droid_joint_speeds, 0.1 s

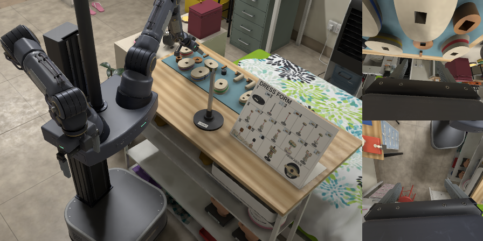R joints 19 -6 2 93 -19 87 -18, 322 -398 433, 0 0 -100, 0 100 0, 110. L joints 105 40 2 92 124 24 -143, -8 778 86, 15 67 -72, -98 21 0, 74. Torso joints 583. Base. Camera 980 -887 1320, -40 62 -68, 83 56 3

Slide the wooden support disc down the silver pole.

[0.00, 0.00, 0.00, 0.00, 0.00, 0.00, 0.00, 0.00, -0.09, 0.15, -0.06, -0.12, 0.11, 0.01, -0.07, 0.33, 0.000, 0.000, 0.000, 0.00]
